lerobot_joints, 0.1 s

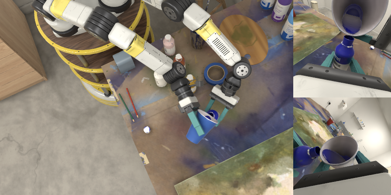R joints -31 67 3 71 -131 48 -110, 876 206 218, 98 1 -20, 19 -37 91, 78. L joints 23 67 -6 49 53 67 68, 824 273 112, 38 -68 -63, -88 -48 -1, 53. Camera 1140 37 1517, -36 2 -93, 40 91 -14
{"right_j1.pos": -31.2, "right_j2.pos": 66.7, "right_j3.pos": 2.7, "right_j4.pos": 71.2, "right_j5.pos": -131.4, "right_j6.pos": 47.5, "right_j7.pos": -110.4, "right_grip.pos": 71, "left_j1.pos": 22.6, "left_j2.pos": 67.2, "left_j3.pos": -5.7, "left_j4.pos": 49.2, "left_j5.pos": 53.5, "left_j6.pos": 66.8, "left_j7.pos": 68.0, "left_grip.pos": 48}

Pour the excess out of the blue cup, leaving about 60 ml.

{"right_j1.pos": -29.4, "right_j2.pos": 66.4, "right_j3.pos": 5.2, "right_j4.pos": 71.3, "right_j5.pos": -131.7, "right_j6.pos": 46.4, "right_j7.pos": -108.9, "right_grip.pos": 70, "left_j1.pos": 22.6, "left_j2.pos": 67.2, "left_j3.pos": -5.8, "left_j4.pos": 49.2, "left_j5.pos": 53.5, "left_j6.pos": 66.8, "left_j7.pos": 68.0, "left_grip.pos": 44}
